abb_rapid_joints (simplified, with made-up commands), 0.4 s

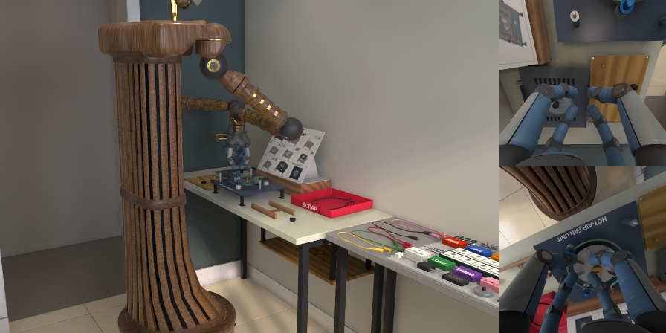R joints 37 52 -109 127 49 -100 78, 386 -2 179, -1 -1 -100, 96 27 -1, 36, tips 0 -28 179, 27 0 178, 0 27 178, -28 0 179. L joints 64 63 -105 112 59 -87 91, 572 272 168, 0 0 -100, -78 -62 0, 36, tips 0 28 179, 28 0 179, 0 -27 179, -28 0 179. Torso joints 551. Base. Camera -1232 -2185 789, 60 77 -22, 79 -61 0
T_ROB_R: MoveAbsJ [36.5,52.0,-109.3,127.2,49.2,-99.8,78.0], v10, fine, tool0;
T_ROB_R: g_MoveTo 35.7;
T_ROB_R: Set_thumb [0.0,-28.0,178.9];
T_ROB_R: Set_index [27.4,0.2,178.4];
T_ROB_R: Set_middle [0.2,27.3,178.5];
T_ROB_R: Set_ring [-27.7,-0.1,178.8];
T_ROB_L: MoveAbsJ [64.0,62.6,-105.2,112.0,59.0,-87.2,91.0], v10, fine, tool0;
T_ROB_L: g_MoveTo 35.7;
T_ROB_L: Set_thumb [0.0,27.9,179.1];
T_ROB_L: Set_index [28.0,0.2,179.1];
T_ROB_L: Set_middle [0.4,-27.4,179.2];
T_ROB_L: Set_ring [-27.7,0.1,178.9];
Set_torso [550.7];
Set_base [0.0,0.0,0.0];

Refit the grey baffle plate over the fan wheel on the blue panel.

T_ROB_R: MoveAbsJ [20.2,47.7,-98.7,117.4,48.3,-102.1,95.5], v300, fine, tool0;
T_ROB_R: Set_thumb [0.0,-28.0,178.5];
T_ROB_R: Set_index [27.8,0.2,178.5];
T_ROB_R: Set_middle [0.2,27.7,178.6];
T_ROB_R: Set_ring [-28.0,-0.1,178.3];
T_ROB_L: MoveAbsJ [70.4,65.7,-104.9,106.7,62.1,-83.8,79.8], v300, fine, tool0;
T_ROB_L: g_MoveTo 35.4;
T_ROB_L: Set_index [28.1,0.2,179.0];
T_ROB_L: Set_middle [0.4,-27.5,179.2];
T_ROB_L: Set_ring [-27.9,0.1,178.9];
Set_base [0.0,-0.1,0.0];
